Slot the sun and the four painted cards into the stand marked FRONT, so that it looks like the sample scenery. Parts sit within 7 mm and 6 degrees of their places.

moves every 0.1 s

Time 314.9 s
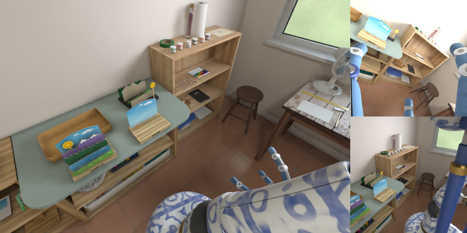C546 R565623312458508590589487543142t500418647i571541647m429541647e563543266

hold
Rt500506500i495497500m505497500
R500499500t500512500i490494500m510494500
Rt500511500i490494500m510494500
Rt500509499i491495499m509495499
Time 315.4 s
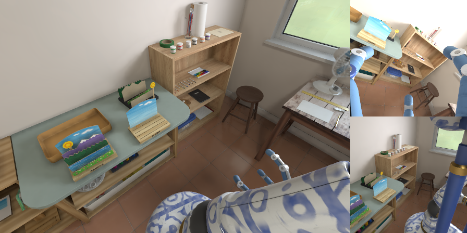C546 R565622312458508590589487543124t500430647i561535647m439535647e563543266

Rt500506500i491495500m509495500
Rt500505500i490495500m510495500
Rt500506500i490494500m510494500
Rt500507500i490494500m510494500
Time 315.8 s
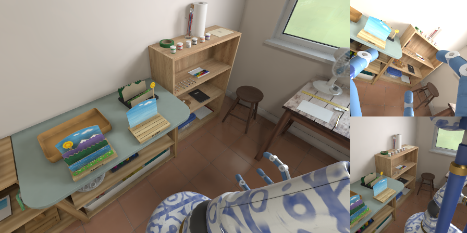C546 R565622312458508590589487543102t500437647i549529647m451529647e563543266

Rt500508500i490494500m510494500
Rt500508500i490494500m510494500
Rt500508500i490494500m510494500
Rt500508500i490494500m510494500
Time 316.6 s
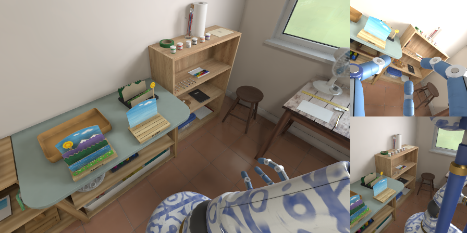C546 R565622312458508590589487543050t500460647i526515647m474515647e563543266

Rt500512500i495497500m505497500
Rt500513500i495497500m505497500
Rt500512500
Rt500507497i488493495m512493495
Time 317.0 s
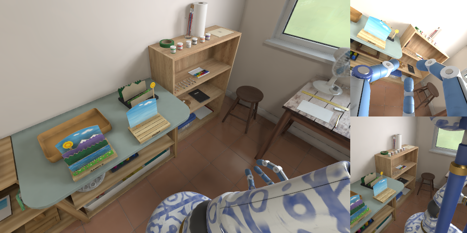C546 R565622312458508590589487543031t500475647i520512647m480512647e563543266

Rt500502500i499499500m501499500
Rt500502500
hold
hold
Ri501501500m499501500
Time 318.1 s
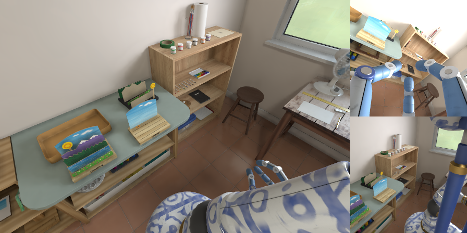C546 R565622312458508590589487543028t500478646i519511647m481511647e563543266

B522479509
B527475510
B532470512
B536466514
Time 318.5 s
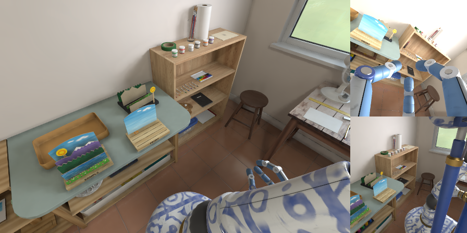C546 R565622312458508590589487543028t500478646i519511647m481511647e563543266

B539463516
B543460517
B546457518
B549454518
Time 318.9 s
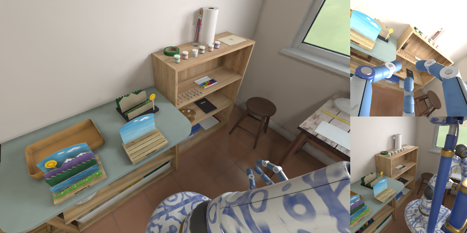C546 R565622312458508590589487543028t500478646i519511647m481511647e563543266

B551452519
B552452520
B552451521
B552451520
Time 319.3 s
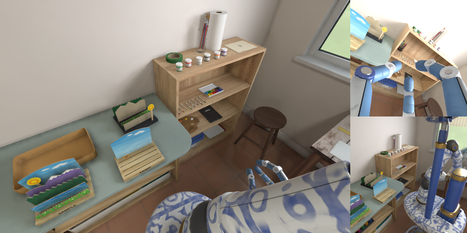C546 R565622312458508590589487543028t500478646i519511647m481511647e563543266

B553451520
B551453520
B550453520
B547456518
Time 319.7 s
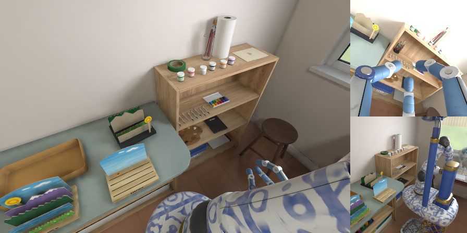C546 R565622312458508590589487543028t500478646i519511647m481511647e564543269

B544459517
B541462515
B537465514
B532469513
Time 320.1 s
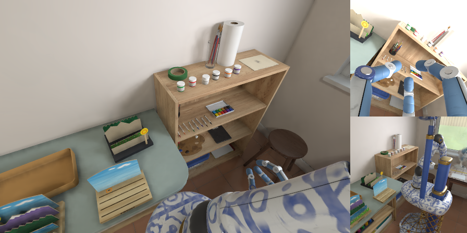C546 R565622312458508590589487543028t500478646i519511647m481511647e563543265

B528473511
B524478509
B518483507
B513487505
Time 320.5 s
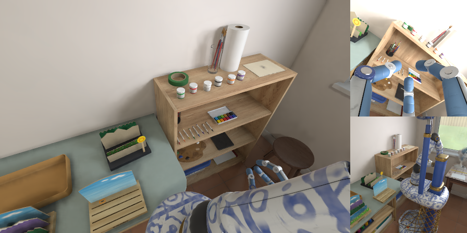C546 R565622312458508590589487543028t500478646i519511647m481511647e563543265

B507493503
hold
hold
hold
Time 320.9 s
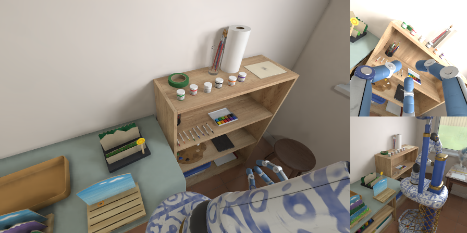C546 R565622312458508590589487543028t500478646i519511647m481511647e563543266

hold
hold
hold
R496501506499497499500
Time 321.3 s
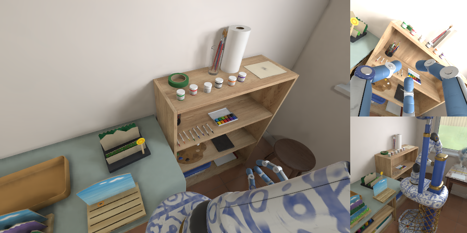C546 R565622312457508590589487543028t500478646i519511647m481511647e563543266

R492503513497493498500
R488505520495488498500
R485505523494486497500
R481506524494485496500
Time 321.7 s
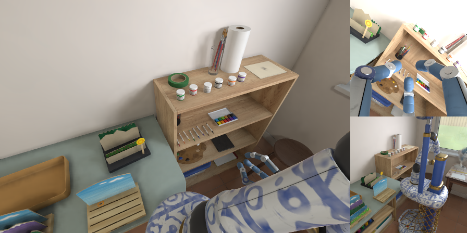C546 R558625320442516580579487560028t500478646i519511647m481511647e561542271

R478506524494484495500
R476506524494484495500
R476506522494484495500
R474506520494484494500
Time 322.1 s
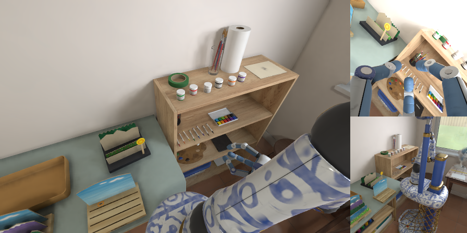C546 R549628328428526564564488576028t500478646i519511647m481511647e557540278

R473506519494484494500
R471506518494485494500
R470506517494485493500
R469505515494485492500
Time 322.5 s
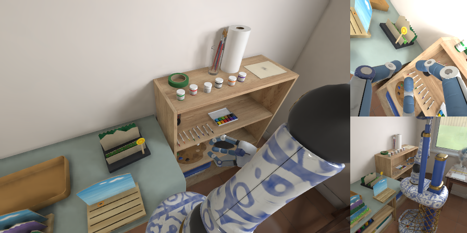C546 R534631336418540540540490591028t500478646i519511647m481511647e551539283

R469505513495485492500
R468505511495485492500
R467505509496485492500
R466504508496486491500
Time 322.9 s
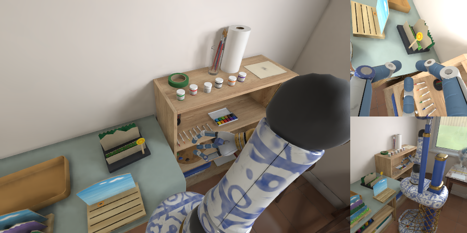C546 R520634339417553518517493598029t500478646i519511647m481511647e545537287

R466504507496486490500
R466504505497486489500
R466504504498486489500
R466503503499487488500
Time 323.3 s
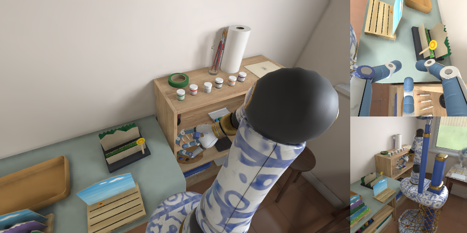C546 R505636340425566498495497600029t500478646i519511647m481511647e537536288

R465503503499488488500
R466502503500489487500
R467501503501489487500
R466501503503489486500
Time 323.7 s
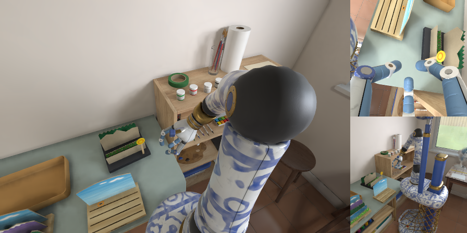C546 R491638341441580487477499597029t500478646i519511647m481511647e530535288

R467501506504490486500
R468500509505491486500
R469500511506491486500
R470500516508492486500
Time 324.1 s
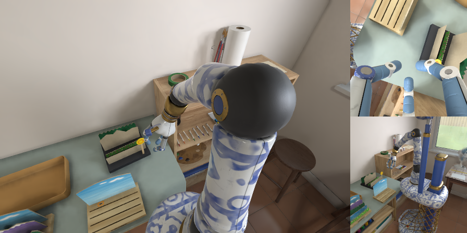C546 R478638345462592487463497593029t500478646i519511647m481511647e526535290

R471501521509494486500e497505520
R472502527510495486500
R474504532510495486500
R476506536511496486500
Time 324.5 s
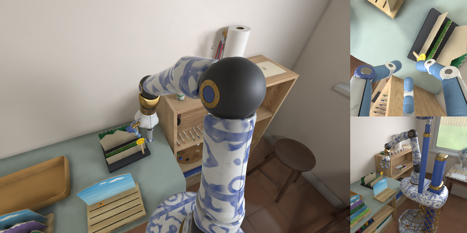C546 R466639357482598499454493588029t500478646i519511647m481511647e523539301

R480509537510496488500
R486509530508497490500
R493507521506498493500
R498504510
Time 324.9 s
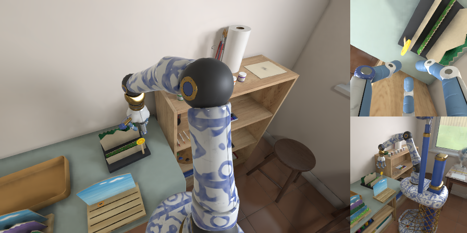C546 R460642369494599509449490585029t500478646i519511647m481511647e516544312

hold
R501500501
hold
R500502499
R498509495501500500500
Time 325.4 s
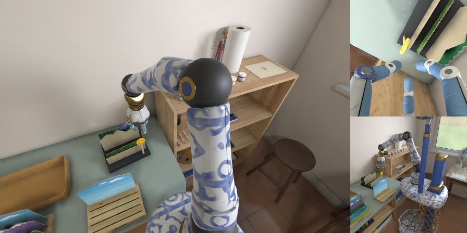C546 R460643369494599509449489585029t500478646i519511647m481511647e515545312

R495518491502500500500
R494523490
R496525492501500500500t500502500i497498500m503498500
R499522495t500504500i496497500m504497500
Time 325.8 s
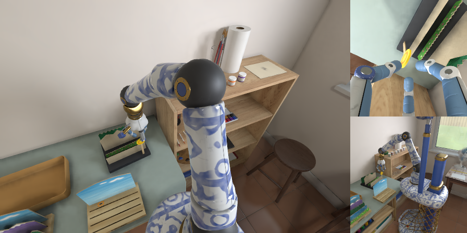C546 R458652365494599511449487585028t500478646i519511647m481511647e512546314

R500517498t500504500i496497500m504497500
R500510499t500504500i495497500m505497500
Rt500504500i495497500m505497500
Rt500504501i495497500m505497500
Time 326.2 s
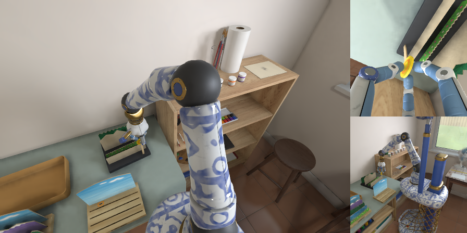C546 R458657365494599511449487585016t500483646i514508647m486508647e511547315

Rt500504501i495497500m505497500
Rt500505500i495497500m505497500
Rt500506500i495497500m505497500
Rt500501499i494497499m506497499
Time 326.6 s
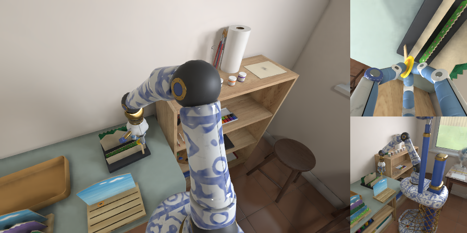C546 R458657365494599511449487585006t500487647i509505648m491505648e511547315

Rt500506497i492495496m508495496
Rt500517489i480488484m520488484
Rt500528482i469482471m531482471
Rt500530479i467481466m533481466
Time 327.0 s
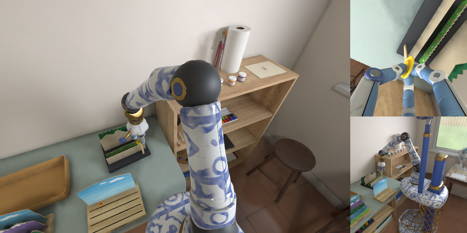C546 R458657365494599511449487585000t500490646i505504646m495504646e511547315

Rt500529480i468481468m532481468
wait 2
R500498500
R500496500
R500492500
